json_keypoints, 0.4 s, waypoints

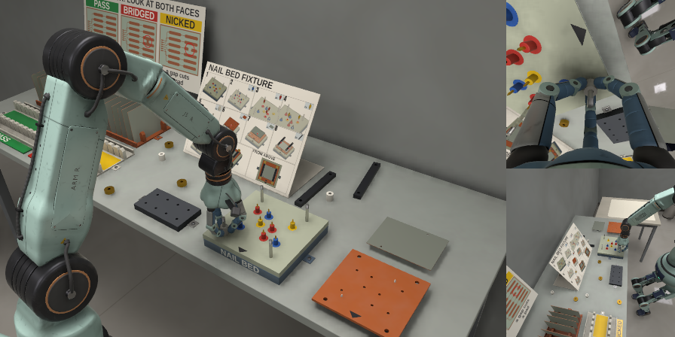R 348 -144 59, 1 -1 -100, -29 96 -1, 14, tips 0 -15 146, 13 7 146, -14 8 146. Base. Camera -463 -574 853, 76 32 -56, 37 -93 -4
{"arm": {"points": [347.0, -142.9, 179.4, 353.4, -160.0, 59.6, 343.4, -127.5, 59.3], "thumb": [0.0, -14.9, 145.9], "index": [12.6, 6.7, 146.0], "middle": [-13.9, 7.8, 145.8]}, "base": [0.0, 0.0, 0.000]}

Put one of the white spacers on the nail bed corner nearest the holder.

{"arm": {"points": [346.7, -142.7, 176.3, 354.3, -163.2, 56.5, 342.3, -124.1, 56.1], "thumb": [0.0, -19.4, 146.2], "index": [16.2, 9.0, 146.1], "middle": [-18.3, 10.1, 145.9]}}
